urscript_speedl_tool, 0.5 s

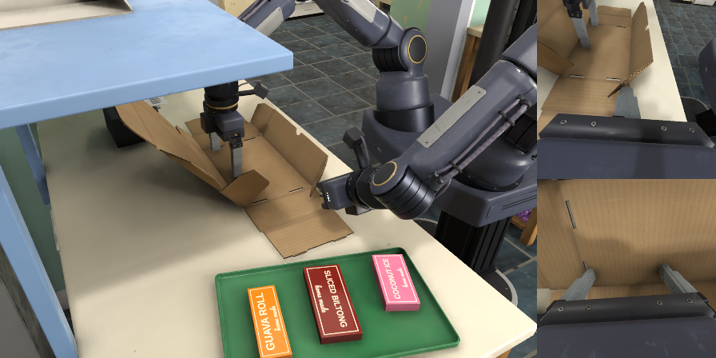R -100 527 829, -1 100 0, 46 0 -89, 109. L 104 501 682, -38 53 76, 89 0 45, 0. Base. Camera 542, -1 58 82, 100 1 0

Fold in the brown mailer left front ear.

speedl(in_tool([0.000, 0.000, 0.000, 0.00, 0.00, 0.00]), a=5) # right
rq_move(0) # right
speedl(in_tool([0.069, -0.043, 0.095, 0.00, 0.00, 0.00]), a=5) # left
rq_move(255) # left
set_base([0.000, 0.000, 0.000])
